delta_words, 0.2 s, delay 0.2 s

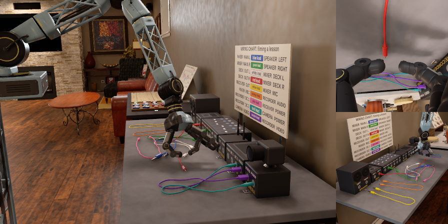R 56 416 1165, 19 90 -40, 98 -12 18, 23, tips 0 -24 158, 30 123 159, 0 22 160, -30 124 157. Camera 469, -1 20 98, 100 3 0

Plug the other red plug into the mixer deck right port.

R left 8 down 39 cw 1 close 1t500500500i500503498m500500500r500501500
